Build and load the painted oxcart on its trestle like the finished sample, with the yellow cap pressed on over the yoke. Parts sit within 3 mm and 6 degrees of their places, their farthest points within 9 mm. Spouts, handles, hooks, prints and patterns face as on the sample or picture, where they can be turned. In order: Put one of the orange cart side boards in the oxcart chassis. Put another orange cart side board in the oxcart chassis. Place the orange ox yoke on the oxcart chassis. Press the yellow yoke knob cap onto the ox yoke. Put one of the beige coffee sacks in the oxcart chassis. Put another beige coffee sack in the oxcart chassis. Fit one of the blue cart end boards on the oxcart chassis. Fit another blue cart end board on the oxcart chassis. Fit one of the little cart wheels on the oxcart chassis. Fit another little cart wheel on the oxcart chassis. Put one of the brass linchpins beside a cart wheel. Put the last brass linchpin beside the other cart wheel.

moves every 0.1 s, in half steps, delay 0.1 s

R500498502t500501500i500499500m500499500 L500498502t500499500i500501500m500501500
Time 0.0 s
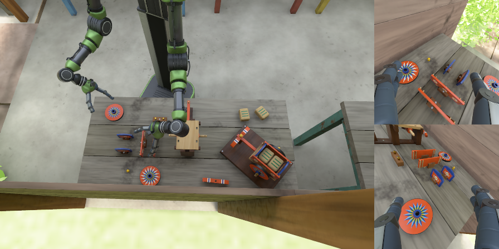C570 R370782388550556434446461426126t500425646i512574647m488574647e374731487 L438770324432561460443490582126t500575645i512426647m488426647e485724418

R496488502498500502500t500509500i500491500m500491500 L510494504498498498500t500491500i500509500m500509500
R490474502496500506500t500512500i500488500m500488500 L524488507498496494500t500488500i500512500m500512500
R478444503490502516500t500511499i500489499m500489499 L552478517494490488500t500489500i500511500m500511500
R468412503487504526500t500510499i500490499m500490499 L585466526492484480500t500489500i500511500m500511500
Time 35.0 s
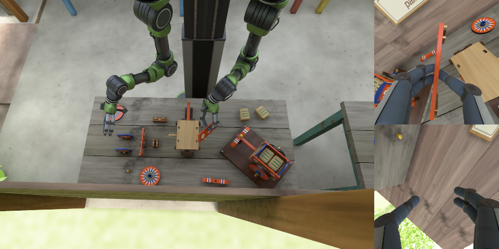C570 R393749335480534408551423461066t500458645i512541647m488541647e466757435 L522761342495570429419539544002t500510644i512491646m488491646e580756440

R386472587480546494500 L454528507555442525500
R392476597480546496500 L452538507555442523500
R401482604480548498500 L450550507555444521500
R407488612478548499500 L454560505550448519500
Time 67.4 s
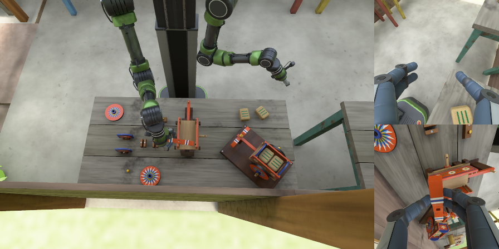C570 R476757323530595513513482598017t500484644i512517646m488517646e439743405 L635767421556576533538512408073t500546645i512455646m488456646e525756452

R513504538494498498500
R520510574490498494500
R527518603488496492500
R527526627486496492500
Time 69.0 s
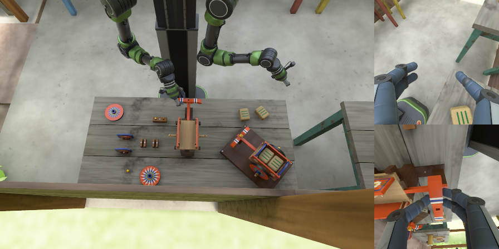C570 R488779391537593499504500600017t500483645i512517646m488516646e410755466 L635767421556576533538512408073t500546645i512455646m488456646e525756452

hold
hold
hold
hold
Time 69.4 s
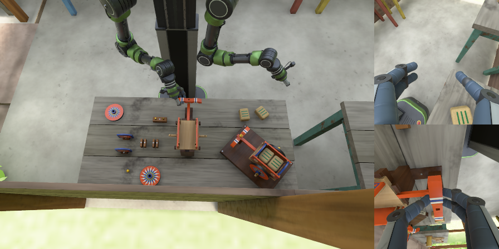C570 R488783393537593499503500600017t500483645i512517646m488516646e407754468 L635767421556576533538512408073t500546645i512455646m488456646e525756452

hold
R498502500
R498506500500498500500
R498510500
R498514500500498498500
R496514500
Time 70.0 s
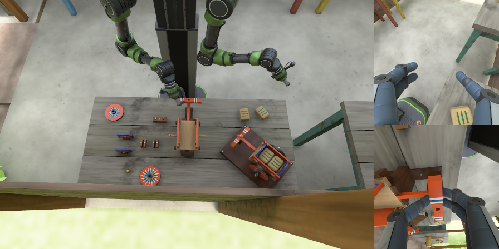C570 R488784393537593499503500600017t500483645i512517646m488516646e407754468 L635767421556576533538512408073t500546645i512455646m488456646e525756452

R496514500
R498514502
R498516502
R498516502
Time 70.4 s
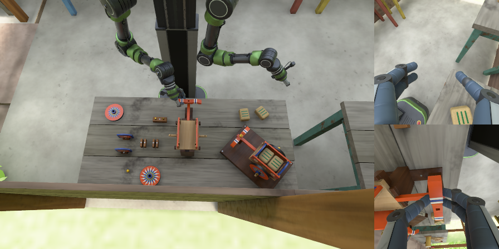C570 R488786393538592500502499600017t500483645i512517646m488516646e406753469 L635767421556576533538512408073t500546645i512455646m488456646e525756452

R498516502
R500514500
R500514502
R500514502
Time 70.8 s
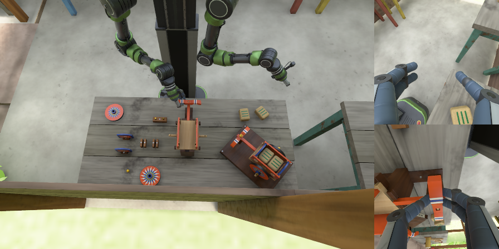C570 R488789393538592500502499600017t500483645i512517646m488516646e406753470 L635767421556576533538512408073t500546645i512455646m488456646e525756452

R498514502
R498512500
hold
hold
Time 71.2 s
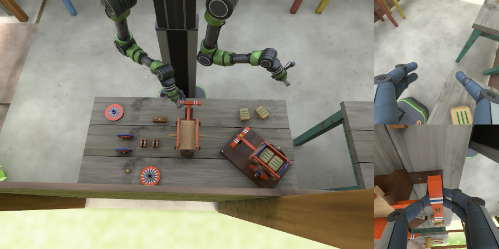C570 R488791393538592500502499600017t500483645i512517646m488516646e405753470 L635767421556576533538512408073t500546645i512455646m488456646e525756452

hold
R500500502
hold
Rt500509497i500492497m500492497
Rt500502499i500498499m500498499
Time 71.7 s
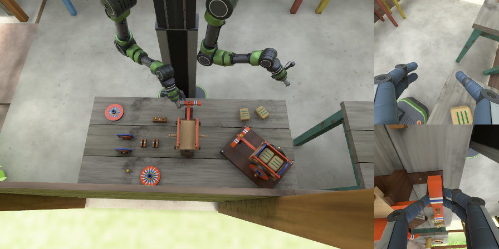C570 R488792393538592500502499600017t500483645i512517646m488516646e405753470 L635767421556576533538512408073t500546645i512455646m488456646e525756452

R500498500t500499500i500501500m500501500
R500496500t500498500i500502500m500502500
R498492500t500498500i500503500m500503500
R492482502i500502500m500502500
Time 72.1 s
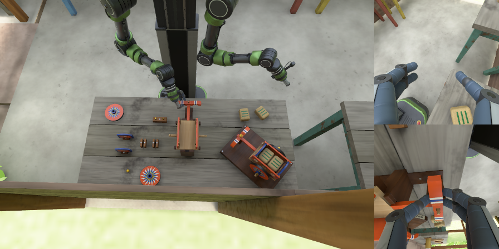C570 R488791393538592500502499600021t500480645i512519646m488519646e405753470 L635767421556576533538512408073t500546645i512455646m488456646e525756452

R484466500502502500500t500499500
R470448495502508500500t500499500i500501500m500501500
R454440481504518500500t500498500m500501500
R433448458506532500500i500501500m500501500
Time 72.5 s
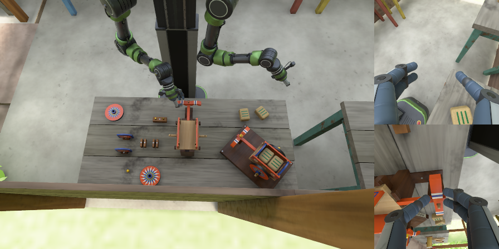C570 R485786392538592499505499600024t500479645i512520646m488520646e406753471 L635767421556576533538512408073t500546645i512455646m488456646e525756452

R418466432510544500500m500501500
R410488412510548502500
R408506402510548502500
R407518396508544502500
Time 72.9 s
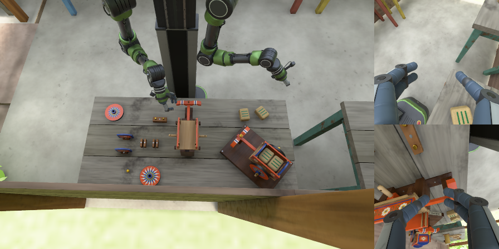C570 R472781382538592496527494596027t500478645i512521646m488521646e411754471 L635767421556576533538512408073t500546645i512455646m488456646e525756452

R409526394506540500500
R413532394504538500500
R415538394504538502500
R417540394504538502500
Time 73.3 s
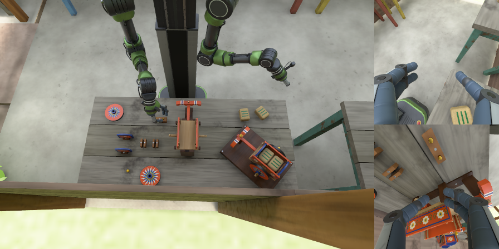C570 R458785364537593491547490587027t500477645i512521646m488521646e420756465 L635767421556576533538512408073t500546645i512455646m488456646e525756452

R417542392504536502500
R419544392504536500500
R419544392504536500500
R421544394504536500500
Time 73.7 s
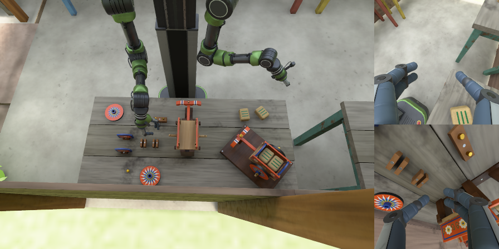C570 R446792347535593487564487576027t500477645i512521646m488521646e424757452 L635767421556576533538512408073t500546645i512455646m488456646e525756452

R421544394504538500500
R421544396504538500500
R419544396504540502500
R417544398504540502500
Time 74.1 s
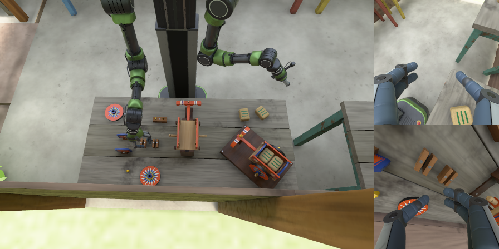C570 R433799329532593483578484561027t500477645i512521646m488521646e425756437 L635767421556576533538512408073t500546645i512455646m488456646e525756452

R415542398504540502500
R412540400504540500500
R410536402502540500500
R408530408502538500500
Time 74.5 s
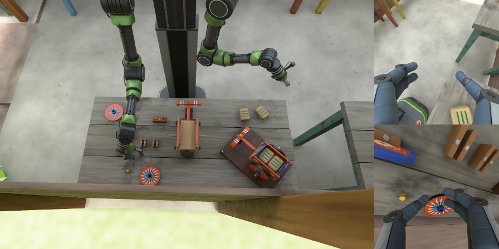C570 R420807312528594479589483542027t500477645i512521646m488521646e424751420 L635767421556576533538512408073t500546645i512455646m488456646e525756452

R412526418502534500500
R426518436502528500500
R447512457502520502500
R471504477500512502500
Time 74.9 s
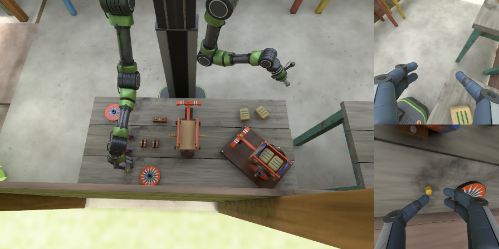C570 R406811299524594476595482525027t500477645i512521646m488521646e419743404 L635767421556576533538512408073t500546645i512455646m488456646e525756452

hold
hold
hold
hold
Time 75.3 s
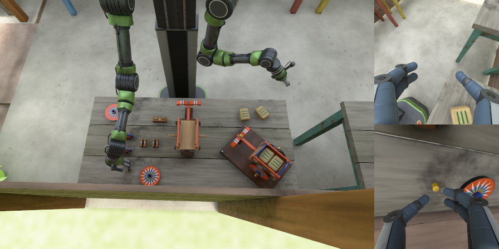C570 R404812297522594475596483521027t500477645i512521646m488521646e418741399 L635767421556576533538512408073t500546645i512455646m488456646e525756452

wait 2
R500508500
R502518498
R504530496
R506536494498500498500
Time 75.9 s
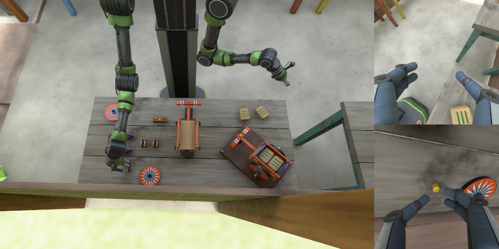C570 R404813296522594475596483521027t500477645i512521646m488521646e418740399 L635767421556576533538512408073t500546645i512455646m488456646e525756452

R508536492
R506530492
R504518496500500500500
hold
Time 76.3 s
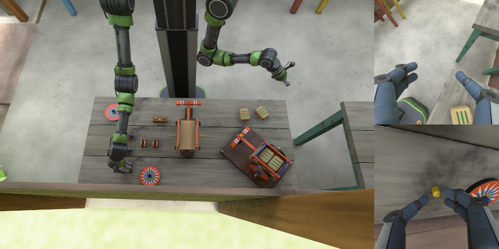C570 R405819295523594474596482521027t500477645i512521646m488521646e418738396 L635767421556576533538512408073t500546645i512455646m488456646e525756452

R502502502
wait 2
R500498502
Rt500503500i500497500m500496500
R500500500t500504500i500496500
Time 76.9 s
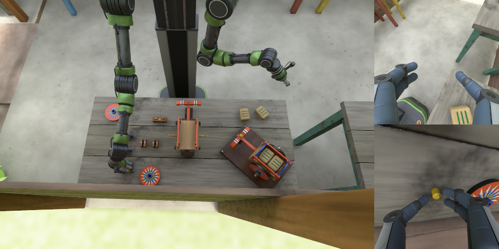C570 R405820295523594474596482521027t500478645i512521646m488521646e418737395 L635767421556576533538512408073t500546645i512455646m488456646e525756452

Rm500496500
R500502500t500504500i500496500m500496500
Rt500504500i500496500m500496500
Ri500496500m500496500
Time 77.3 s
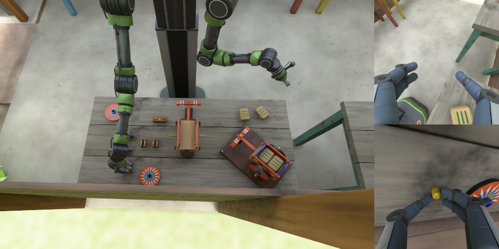C570 R405820294523594474596482521017t500482645i512516646m488516646e418737394 L635767421556576533538512408073t500546645i512455646m488456646e525756452

Rt500504500i500496500m500495500
Ri500496500
Rt500499500i500501500m500495500
Rm500495500
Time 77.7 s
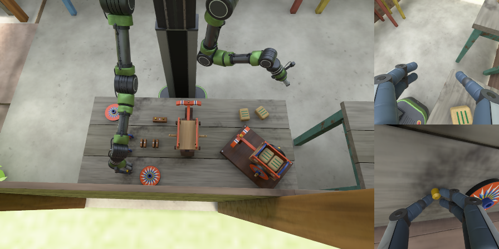C570 R405820294523594474596482521010t500485645i512514647m488511646e418737394 L635767421556576533538512408073t500546645i512455646m488456646e525756452

Rm500495500
Rm500495500
Rt500503499i500497499m500499499
Rt500507497i500494498m500496497
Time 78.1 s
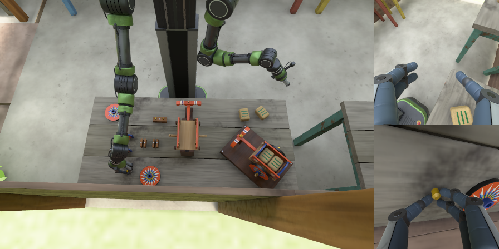C570 R405820294523594474596482521009t500484645i512515646m488506647e418737394 L635767421556576533538512408073t500546645i512455646m488456646e525756452

Rt500506498m500498498
Rm500498499
Ri500494498
Rt500504499
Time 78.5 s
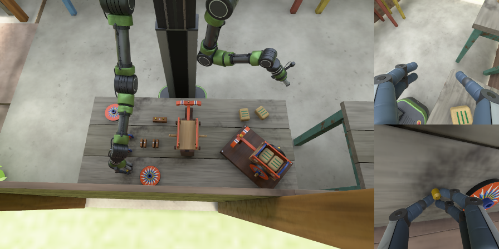C570 R405820295523594474596482521004t500487644i512514646m488503644e418737394 L635767421556576533538512408073t500546645i512455646m488456646e525756452

Rm500499500
R500494502i500493498
R500480502t500505499
R504464506t500505498m500499499
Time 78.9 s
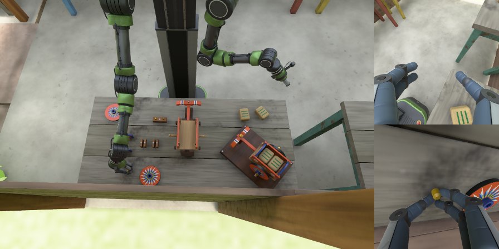C570 R405820294523594474596482521004t500487644i512514646m488503644e418737394 L635767421556576533538512408073t500546645i512455646m488456646e525756452

R525440521500496500500t500506498i500492497m500498499
R549420539500490500500i500491497
R572414562500486500500t500506498i500490497m500498500
R586414576500482500500t500508497i500489496m500497499
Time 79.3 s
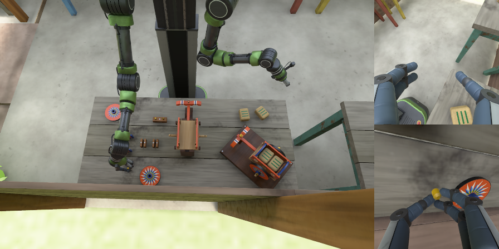C570 R410811298523594475596483524002t500488644i512514646m488501643e420741400 L635767421556576533538512408073t500546645i512455646m488456646e525756452

R594422588500480500500t500509496i500487495m500497499
R596426594500480500500t500510495i500486494m500496498
R596432600500480498500t500510496
R596436602500478498500i500485494
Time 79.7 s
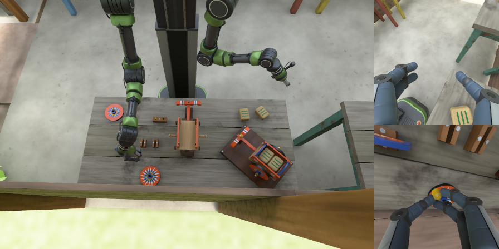C570 R425798311525594477593483533000t500489643i512514647m488499643e425749414 L635767421556576533538512408073t500546645i512455646m488456646e525756452

R597440604502478498500
R597440606502478500500
R595442608502478500500
R593444608500476500500
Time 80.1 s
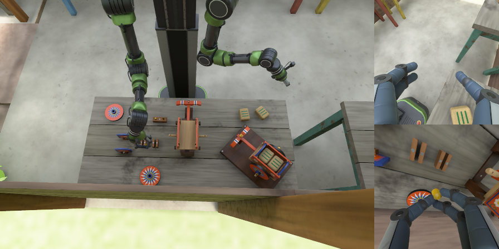C570 R440788328528594480588483544000t500489644i512514647m488499643e428754428 L635767421556576533538512408073t500546645i512455646m488456646e525756452

R591446610500476498500
R591446610500474498500
R591448612502474498500
R593450612502472498500
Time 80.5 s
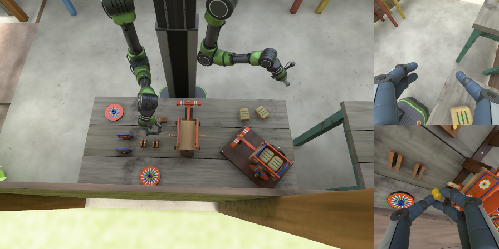C570 R455780345530594484582483555000t500489644i512514647m488499643e428756439 L635767421556576533538512408073t500546645i512455646m488456646e525756452

R593456614502470500500
R593460614502468500500
R595468614502466500500
R597478616502464498500
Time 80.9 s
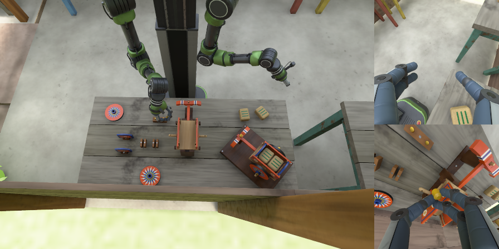C570 R470773363532594489572483567000t500489644i512514647m488499643e427757447 L635767421556576533538512408073t500546645i512455646m488456646e525756452

R601492614500462498500
R601506612500460498500
R601526604500460498500
R596544594502460498500
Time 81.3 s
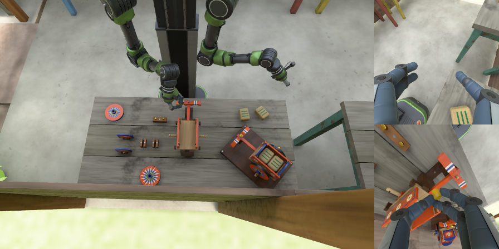C570 R486771381534594496556483581000t500489644i512514647m488499643e425757452 L635767421556576533538512408073t500546645i512455646m488456646e525756452

R574552568502468500500
R549550543502478500500
R525536521
hold
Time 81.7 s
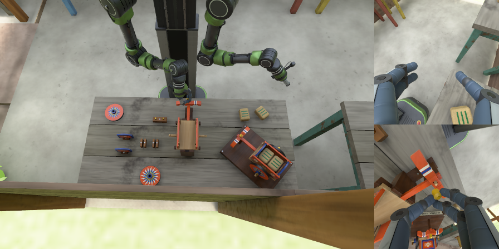C570 R497779391534594502543483589000t500489644i512514647m488499643e422757453 L635767421556576533538512408073t500546645i512455646m488456646e525756452

R502508506500498498500
hold
Rt500508497i500484493
hold
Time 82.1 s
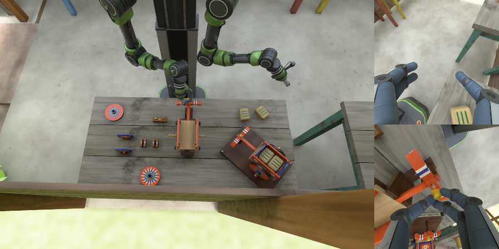C570 R498781392534594503541482589000t500489644i512514647m488499643e422757454 L635767421556576533538512408073t500546645i512455646m488456646e525756452

hold
R498502500
R498504500502500500500
R498508500506500500500
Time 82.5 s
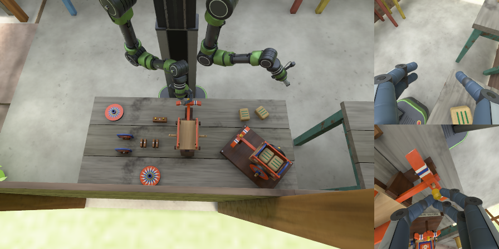C570 R498781392534594503541482589000t500489644i512514646m488498643e421757454 L635767421556576533538512408073t500546645i512455646m488456646e525756452

R498510500508500498500
R498512498508500498500
R498514498508500498500
R498514500506500500500
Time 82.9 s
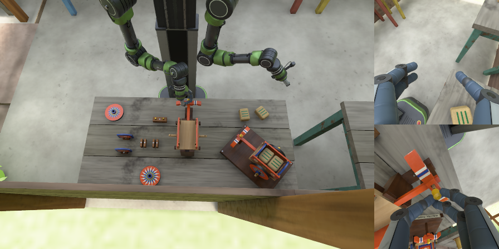C570 R498783392535593507541478589000t500489644i512514646m488498643e422757454 L635767421556576533538512408073t500546645i512455646m488456646e525756452

R498514500504500500500
R498514502
R498514502
R498516502
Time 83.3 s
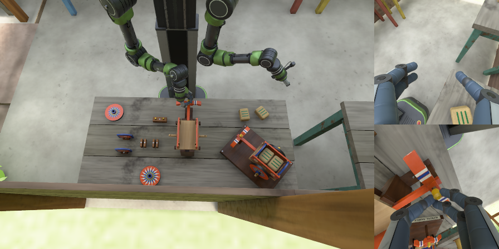C570 R498785392535593509541476588000t500489644i512514646m488498643e422757453 L635767421556576533538512408073t500546645i512455646m488456646e525756452

R498514502
hold
hold
hold
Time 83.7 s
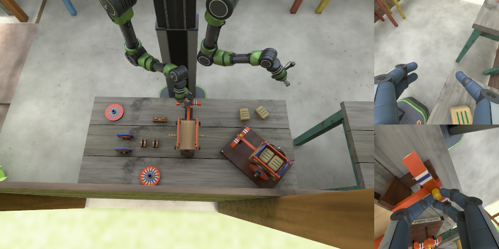C570 R498787392535593509541476588000t500489644i512514646m488498643e422757454 L635767421556576533538512408073t500546645i512455646m488456646e525756452

R498504502t500511495i500482492m500496498
R498506502t500517492i500478489m500492495
R498510502m500491495
R498512500i500477489
R498514500
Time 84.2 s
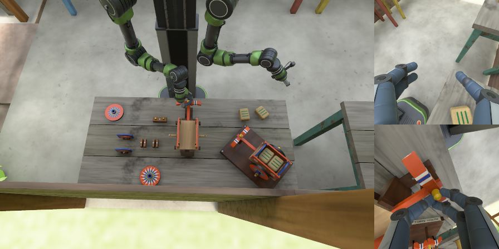C570 R498787392535593509541476588000t500490643i512514646m488497642e421757454 L635767421556576533538512408073t500546645i512455646m488456646e525756452

R498516502
R498516504t500514494i500476488
R498516504
R498508504t500512496
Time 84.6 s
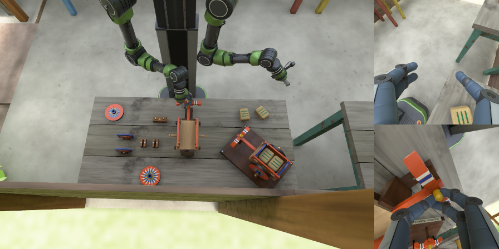C570 R498788391535593508541477588000t500492642i512514646m488496642e421757454 L635767421556576533538512408073t500546645i512455646m488456646e525756452

R498500504t500516492i500480491
R498498504
hold
hold
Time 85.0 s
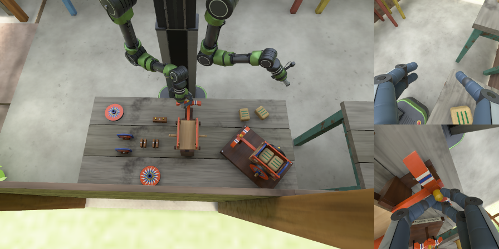C570 R498788391535593508541477588000t500492642i512514647m488496642e421757454 L635767421556576533538512408073t500546645i512455646m488456646e525756452

hold
R500498502t500513494i500485494m500495497
R500496502t500504498i500495498m500498499
Rt500499500i500501500m500501500
R498494502t500498500i500502500m500502500
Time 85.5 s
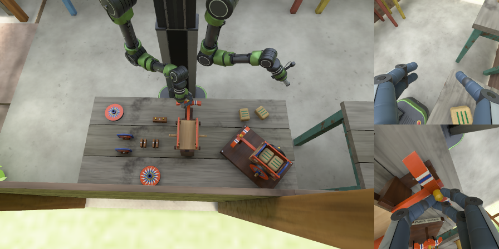C570 R498788392535593509541476588000t500491642i512515647m488497642e421757454 L635767421556576533538512408073t500546645i512455646m488456646e525756452

R498486502t500497500i500503500m500503500
R498478502t500497500i500504500m500504501
R498472502t500494501i500505499m500515503
R498470502t500494502i500502500m500517504
